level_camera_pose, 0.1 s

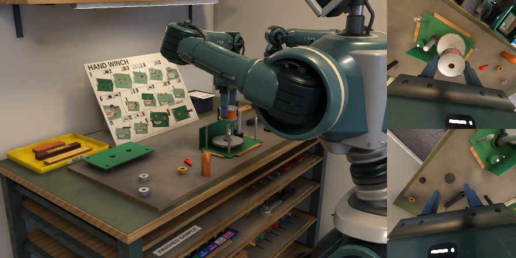R 271 347 1405, -1 100 2, -94 0 -34, 57. L 107 351 1241, 0 100 -1, -43 -1 -90, 57. Base. Camera 490, 0 32 95, 100 0 0
R568587601499600502406500466057 L527588560500600499457499410057 B500500500

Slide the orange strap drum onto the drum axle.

R573590606501600500406501466057 L527589560500600499457499410047
